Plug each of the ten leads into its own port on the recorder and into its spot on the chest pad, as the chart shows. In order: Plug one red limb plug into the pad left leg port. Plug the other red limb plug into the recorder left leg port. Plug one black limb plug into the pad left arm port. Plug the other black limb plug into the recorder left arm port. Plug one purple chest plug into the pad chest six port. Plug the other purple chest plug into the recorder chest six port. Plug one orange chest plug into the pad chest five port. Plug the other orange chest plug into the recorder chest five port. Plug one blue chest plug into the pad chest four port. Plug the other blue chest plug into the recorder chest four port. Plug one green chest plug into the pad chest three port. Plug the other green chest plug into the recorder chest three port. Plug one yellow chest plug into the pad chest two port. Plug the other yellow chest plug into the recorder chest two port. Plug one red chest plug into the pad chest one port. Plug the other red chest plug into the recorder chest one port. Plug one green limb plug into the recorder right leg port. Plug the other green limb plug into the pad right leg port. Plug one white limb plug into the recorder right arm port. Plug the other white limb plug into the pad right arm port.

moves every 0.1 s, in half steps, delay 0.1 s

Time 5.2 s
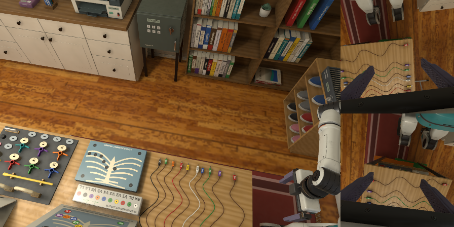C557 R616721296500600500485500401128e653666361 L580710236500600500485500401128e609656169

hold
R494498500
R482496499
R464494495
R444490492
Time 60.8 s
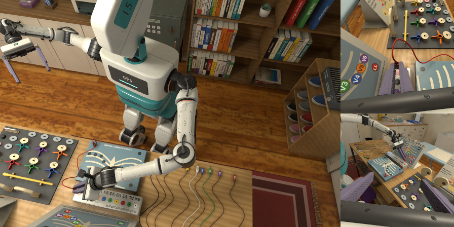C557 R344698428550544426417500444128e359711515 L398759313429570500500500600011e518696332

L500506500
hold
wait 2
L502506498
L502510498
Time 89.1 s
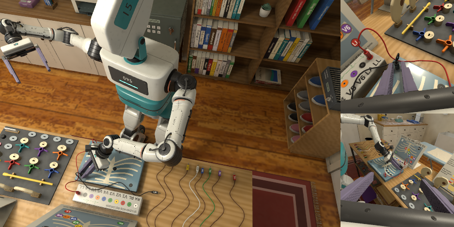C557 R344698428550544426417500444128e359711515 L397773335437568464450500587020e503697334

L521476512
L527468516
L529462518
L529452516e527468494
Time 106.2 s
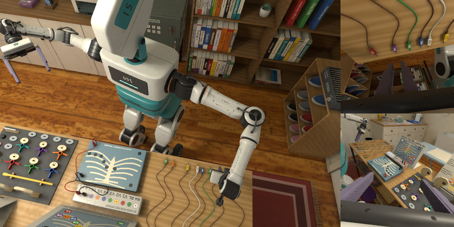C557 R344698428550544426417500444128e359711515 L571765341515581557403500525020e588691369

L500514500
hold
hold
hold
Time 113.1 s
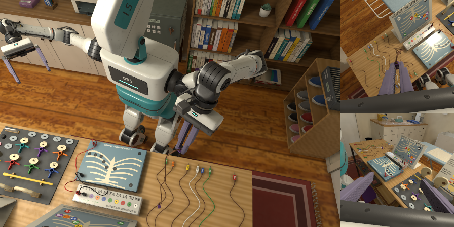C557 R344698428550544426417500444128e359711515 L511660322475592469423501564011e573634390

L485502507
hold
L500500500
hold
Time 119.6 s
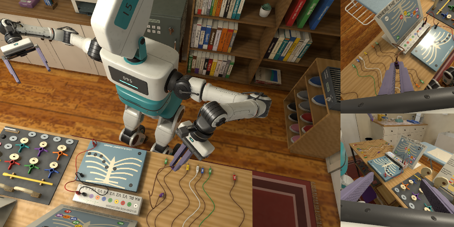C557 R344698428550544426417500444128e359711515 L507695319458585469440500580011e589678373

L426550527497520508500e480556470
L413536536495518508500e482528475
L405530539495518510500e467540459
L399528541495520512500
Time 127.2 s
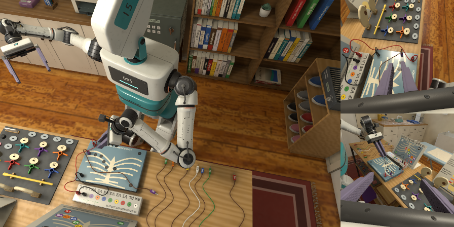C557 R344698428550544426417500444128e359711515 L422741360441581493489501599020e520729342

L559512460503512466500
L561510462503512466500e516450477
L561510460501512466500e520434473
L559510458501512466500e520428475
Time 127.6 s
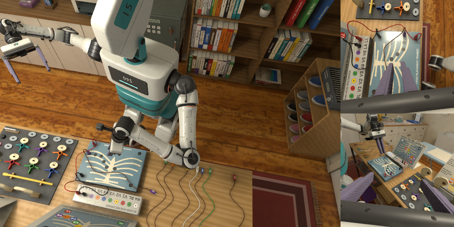C557 R344698428550544426417500444128e359711515 L436743352463593499499500600020e523720338

L559512460499512466500e518428479
L561512460499514466500e509434485
L561516458497512466500e507440488
L559520458497512466500e501442492
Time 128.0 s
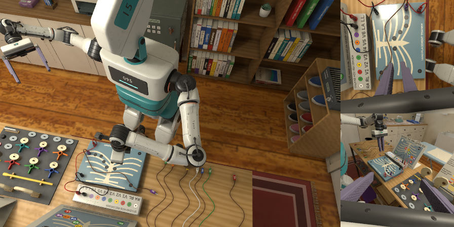C557 R344698428550544426417500444128e359711515 L449746343488599501509500600020e527705333

L559522460497512466500e496446494
L557524460495512465500e492452495
Re498504498 L557524458492512467500e490454497
Re498504498 L557522458492514467500e488454499
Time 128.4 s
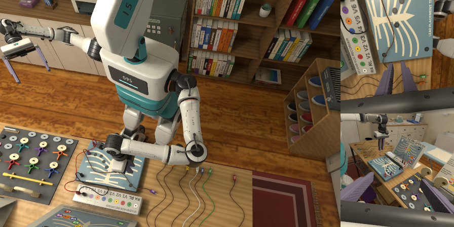C557 R344698428550544426417500444128e359710515 L462751334514599497518500598020e527693332

L557524458492514467500e480458500
Re500500500 L555522458490512467500e478458500
L555522458490512467500e472460502
L553522460490512467500e470468502
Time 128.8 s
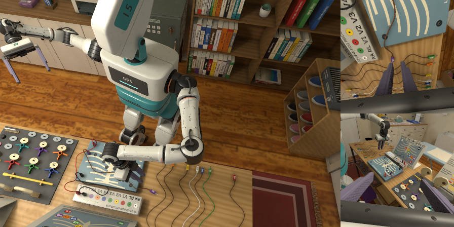C557 R344697428550544426417500444128e359711515 L474756325538592489528500596020e524684331

L545530465488512469500e460480503
L534534470488512469500e450488504
L523536482488512473500
L511536489490510477500
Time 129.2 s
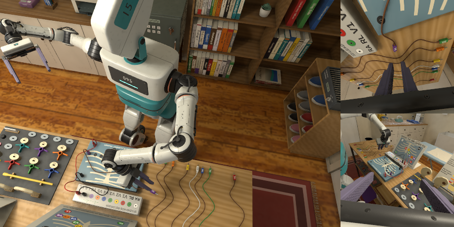C557 R344698428550544426417500444128e359711515 L484763318557579478536500593020e515679332

L506530496493508483500
L502518498497504490500
L500508500498502496500
hold
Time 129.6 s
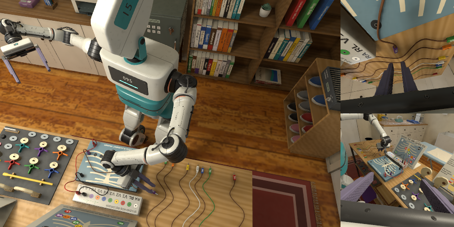C557 R344698428550544426417500444128e359711515 L485769317564571472540500591020e507683333

hold
hold
L500512500502502504500
L500526500503502508500
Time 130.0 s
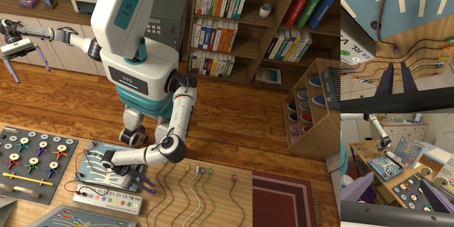C557 R344698428550544426417500444128e359711515 L485769317564571471541500591020e506683333

L502540500503504510500
L502548500505504510500
L502542500
L500532500502502504500
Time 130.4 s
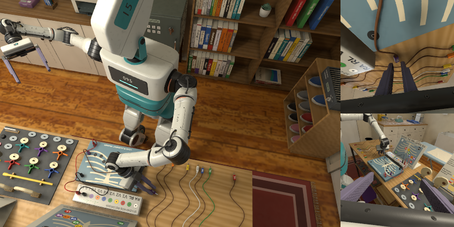C557 R344698428550544426417500444128e359711515 L485778317558576472543500590020e510687332

L500522500
L500514500
hold
hold
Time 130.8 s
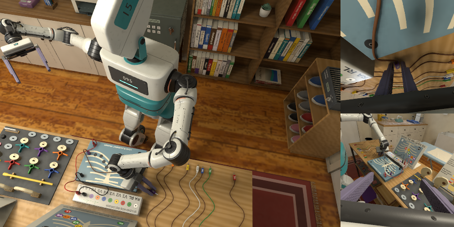C557 R344698428550544426417500444128e359711515 L485782317557577472544500590020e510689332

L500500500500500500480
hold
hold
hold
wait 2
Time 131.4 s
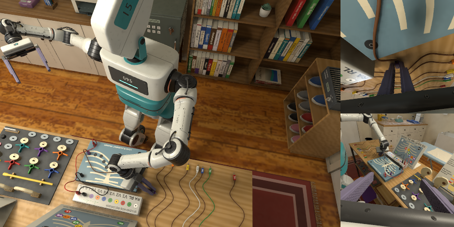C557 R344698428550544426417500444128e359711515 L485782317557577472544500590010e510690332

hold
hold
L500488500
L500474500
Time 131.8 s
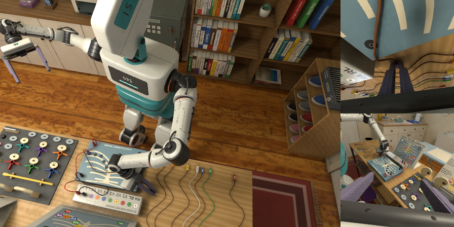C557 R344698428550544426417500444128e359711515 L485782317557577472544500590011e510690332

L496454500500498502500
L488438501502498506500
L476424500505496510500
L464416501509494517500
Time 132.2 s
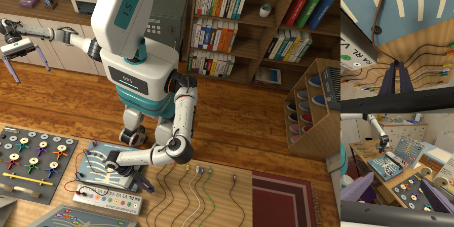C557 R344698428550544426417500444128e359711515 L483771317554579473543501590011e512684332

L452414502512492523500
L446414502514490527500
L440416499512490529500
L438418499512490529500
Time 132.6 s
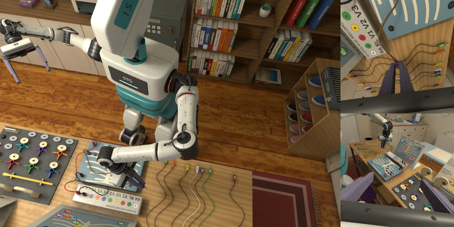C557 R344698428550544426417500444128e359711515 L472752317540590484537500593011e518675333

L436420501512490531500e507466509
L433424505510492531500
L423434508510492531500
L415446512510490531500
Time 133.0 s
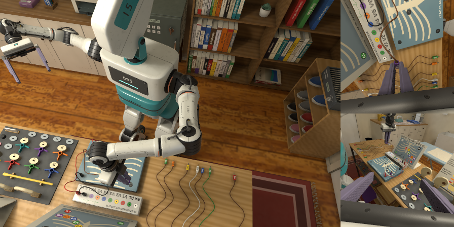C557 R344698428550544426417500444128e359711515 L458734318519598494531500595011e519668334

L405460515508490531500
L398470520508490531500
L394474522508492533500
L394474520508492533500
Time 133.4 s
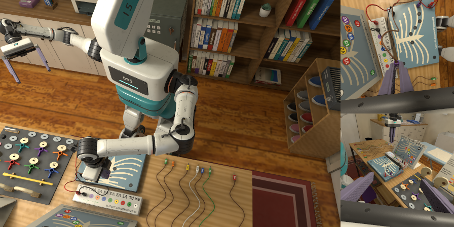C557 R344698428550544426417500444128e359711515 L436726322497600501523500597011e513667335

L394474520506490533500
L394478518506490533500
L403496515506490533500
L415516510503490534500
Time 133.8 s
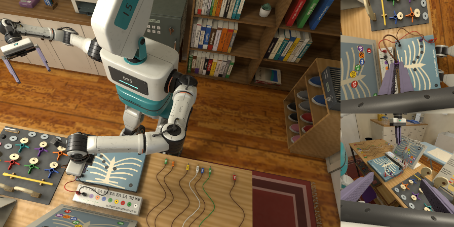C557 R344698428550544426417500444128e359711515 L413721326473596505517500599011e505668336

L432540503503490534500e515540487
L450558494503490534500e529546484
L480564478503492534500e557556482
L509558465501492534500e576568482
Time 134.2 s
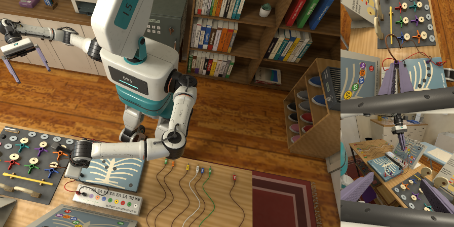C557 R344698428550544426417500444128e359711515 L400730326450586505509500600011e506676334

L538546453501490534500e597568487
L554538446502490532500e600558498
L552538450502492526500e590554507
L543538459500494520500e564544509
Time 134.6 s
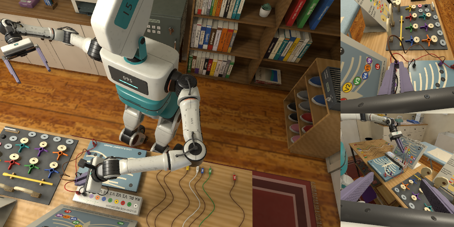C557 R344698428550544426417500444128e359711515 L408740315430571501502500600011e526690331

L528542474499496512500
L517548489502498506500
L508550495
L504550496
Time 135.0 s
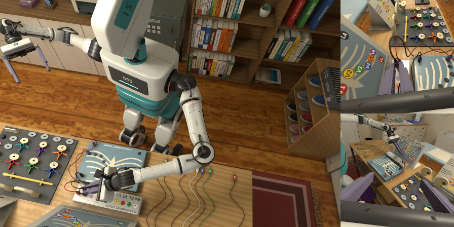C557 R344698428550544426417500444128e359711515 L413749311424565500500500600011e536698333

L502546500
L502540500
L502528500
L502516500
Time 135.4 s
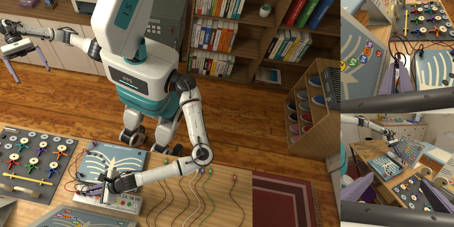C557 R344698428550544426417500444128e359711515 L414759310424565500500500600011e535703334

L500508500
hold
L500500500
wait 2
L502504498
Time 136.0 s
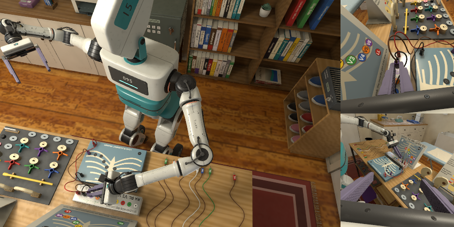C557 R344698428550544426417500444128e359711515 L414760310424565500500500600011e535704334

L502510496
L504516496498500502500
L502518496
L500518498
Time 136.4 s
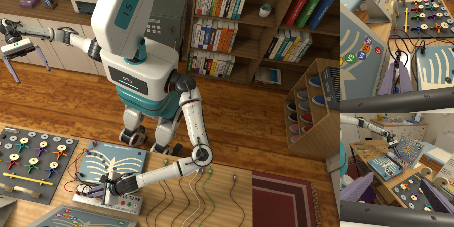C557 R344698428550544426417500444128e359711515 L415763310424565499500500600011e536705334

L496516500
L494514500
L496514500
L498514500
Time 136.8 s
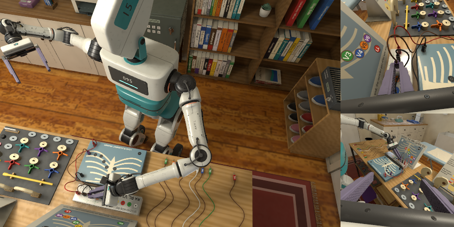C557 R344698428550544426417500444128e359711515 L414766309424565499500501600011e535707335

L500518500
L502522500
L502526500
L502524500
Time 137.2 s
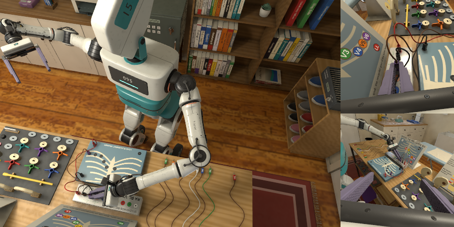C557 R344698428550544426417500444128e359711515 L414768309423564499500501600011e534709335

L502526500
hold
hold
L502506500
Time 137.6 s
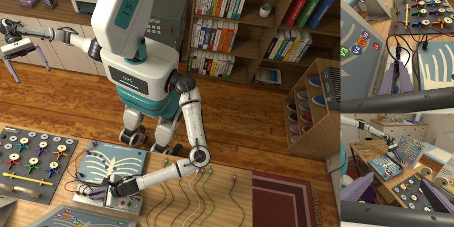C557 R344698428550544426417500444128e359711515 L414770309423564499500501600011e534710335

L502496500
L502494500
hold
hold
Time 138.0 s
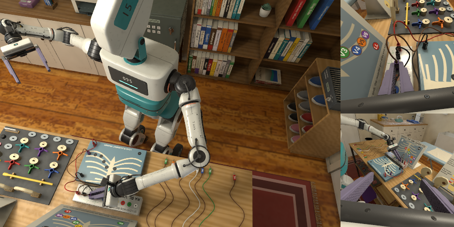C557 R344698428550544426417500444128e359711515 L414770309424565499500501600011e534710335

hold
L502498500
L502500500500500500510
L502500500500500500509
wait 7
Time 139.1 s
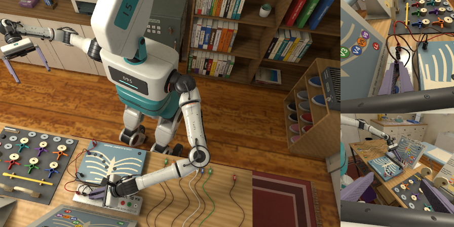C557 R344698428550544426417500444128e359711515 L414770309424565499500501600017e534710335

L500502500
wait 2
L506498500
L512492501
L520482500
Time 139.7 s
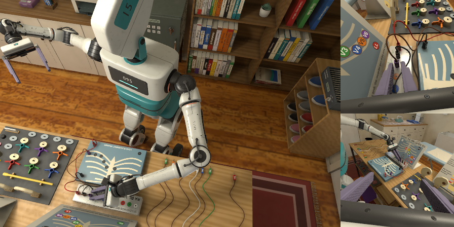C557 R344698428550544426417500444128e359711515 L415769309424565499500500600020e534710335

L526474500
L532466500
L536458501
L534446501
